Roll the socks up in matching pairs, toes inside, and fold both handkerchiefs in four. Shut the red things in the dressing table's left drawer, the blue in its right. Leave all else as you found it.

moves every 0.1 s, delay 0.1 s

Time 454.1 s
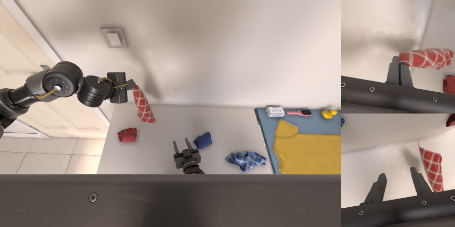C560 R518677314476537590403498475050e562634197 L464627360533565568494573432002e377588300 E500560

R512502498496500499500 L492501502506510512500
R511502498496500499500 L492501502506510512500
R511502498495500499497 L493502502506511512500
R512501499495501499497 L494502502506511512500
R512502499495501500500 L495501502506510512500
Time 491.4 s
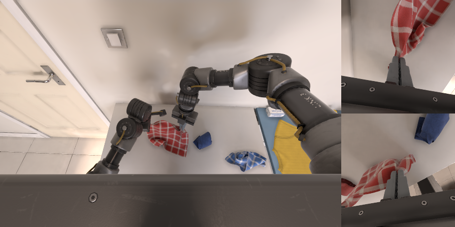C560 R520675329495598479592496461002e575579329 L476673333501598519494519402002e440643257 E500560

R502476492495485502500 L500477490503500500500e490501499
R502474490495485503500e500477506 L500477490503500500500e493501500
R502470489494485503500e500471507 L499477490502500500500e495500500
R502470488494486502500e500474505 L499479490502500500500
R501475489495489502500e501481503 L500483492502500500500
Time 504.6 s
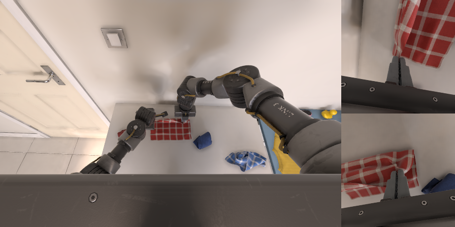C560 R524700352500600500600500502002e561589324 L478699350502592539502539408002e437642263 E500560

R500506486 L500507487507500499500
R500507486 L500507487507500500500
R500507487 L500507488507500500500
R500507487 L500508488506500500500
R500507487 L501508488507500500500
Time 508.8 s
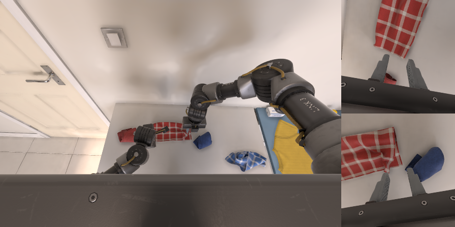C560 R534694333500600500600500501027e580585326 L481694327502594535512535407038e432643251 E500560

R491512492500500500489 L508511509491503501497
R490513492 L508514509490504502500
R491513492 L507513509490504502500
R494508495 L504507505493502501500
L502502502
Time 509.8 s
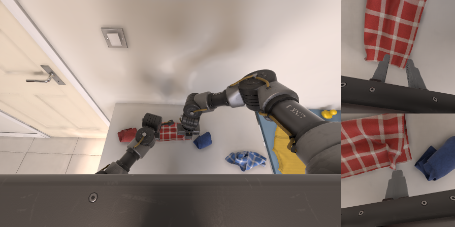C560 R526704327500600500600500501000e572594323 L487705334500600509502509400035e451641261 E500560

R496517497 L506516506492501500500
R498517499 L503515502495501500500
R499514499 L500514500
R500510499 L499510500
R500506499 L500506500
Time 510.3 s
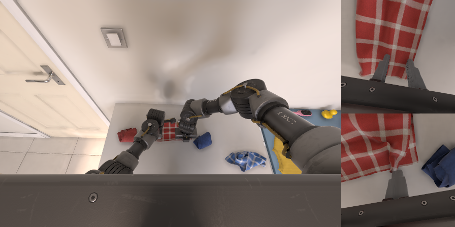C560 R525712327500600500600500501000e569599319 L488712336500600500501500400035e457639267 E500560

hold
hold
hold
L499500499
L499502499
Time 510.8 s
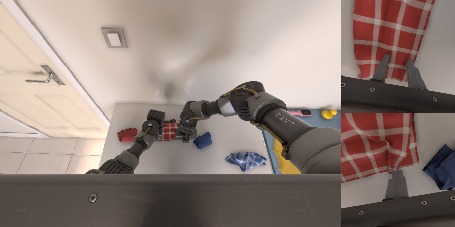C560 R525713326500600500600500501000e568600319 L488713335500600500501500400035e457639267 E500560

L500503500e496500503
L500503500
L499503500
L500504500
R500500500 L501504500500500500497
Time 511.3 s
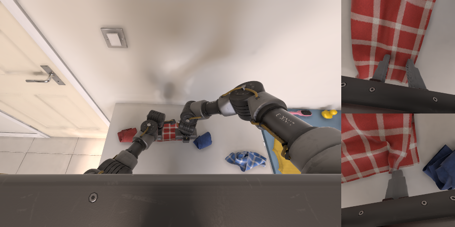C560 R525713326500600500600500501000e568600319 L488715335500600500501500400035e456639268 E500560

L500504500500500500496
L500503500500500500509
L500500500
hold
hold
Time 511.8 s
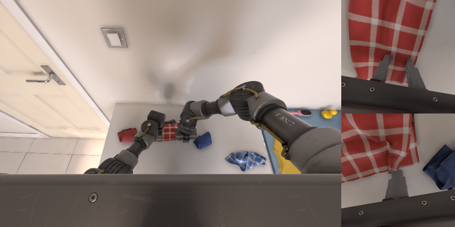C560 R525713326500600500600500501000e568600319 L488716335500600500501500400034e456638268 E500560

hold
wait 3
R500501500
R500503500
R500504500
R500504500
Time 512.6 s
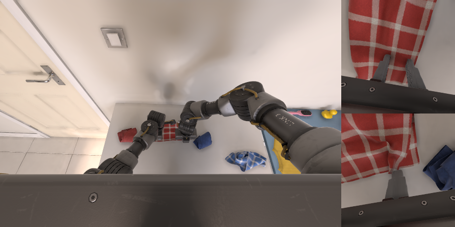C560 R525714326500600500600500501000e568601319 L488716335500600500501500400034e456639268 E500560

R500504500
R500504500
R500503499
R500503499
R500504500
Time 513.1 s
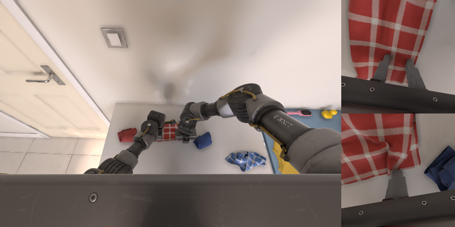C560 R525716327500600500600500501000e567602318 L488716335500600500501500400034e456639268 E500560

R500500500 L500500500
hold
hold
hold
hold
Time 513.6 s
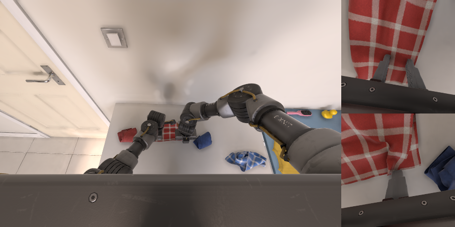C560 R525715327500600500600500501000e567602318 L488715335500600500501500400034e456639268 E500560

hold
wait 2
L500501500
R500501500 L500502500
R501501500
R503501500 L500501500
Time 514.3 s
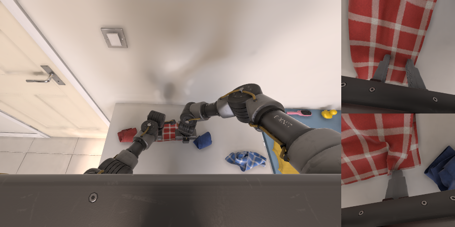C560 R525715327500600500600500501000e567602318 L488716336500600500501500400034e456638268 E500560

R506501500
R508501500
R508501500
R507501501
R507501501
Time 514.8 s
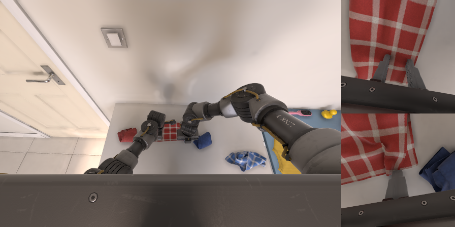C560 R529716327500600500600500501000e570601318 L488716336500600500501500400034e456638268 E500560

R507501501 L500502500
R508501500
R508501500 L500501500
R508501500
R508501500
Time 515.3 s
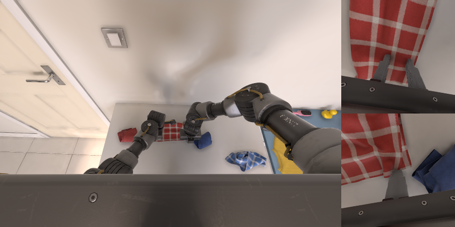C560 R532716327500600500600500501000e574601319 L488716336500600500501500400034e456638268 E500560

R508502500
R508502501
R508501501 L500502500
hold
hold
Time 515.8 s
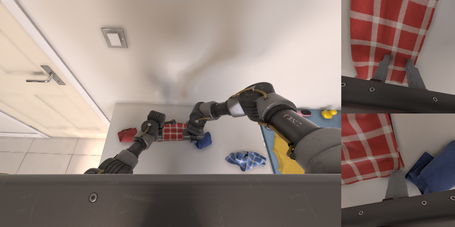C560 R535716327500600500600500501000e576601319 L488716336500600500501500400034e456638268 E500560

hold
R501495500 L499494500500502500500
R501488500 L500486500500504500500
R501480501 L501480501500507500500
R501476500500501500510 L501479501500510500503
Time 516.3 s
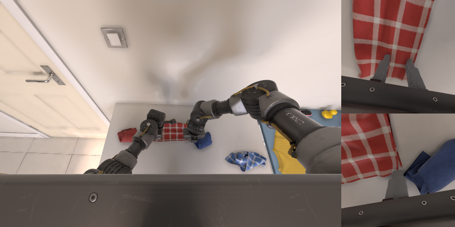C560 R536711327500600500600500501000e579597320 L488710335500600500495500400034e455639267 E500560

R504475499500505500508 L502482502500514500500
R509477498500508500510 L504486504500516500503
R515478497500509500500 L506489505500517500500
R520480495499510500508 L507491505500517500500
R523481495499511500500 L507492504500517500500
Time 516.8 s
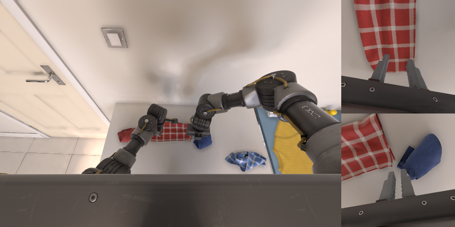C560 R543698325500600500599500486019e589590322 L491703338500600500464500407038e454638269 E500560

R524483495500510500505 L506493504500517500500
R524485494500511500500 L505494503500517500500
R522486494500513500506e524488497 L505494503500517500500
R522487494500514499500e523489496 L505495503500517500500
R524488493499514499505e525492493 L505495504500517500500
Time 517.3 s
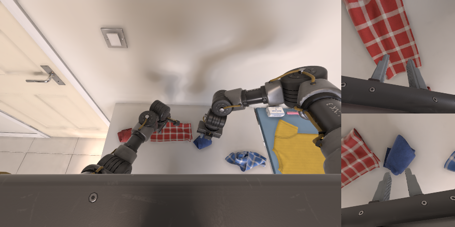C560 R555690322501600500593500463035e604584320 L494700339500600500437500422038e456637272 E500560

R525490493499514500500e527493491 L505496503500517500500
R525491494500514500503 L505497502500516500500
R521493494500511500500 L503498502500513500500e501496508
R515495495500508500500 L502499502500510500500
R508498498
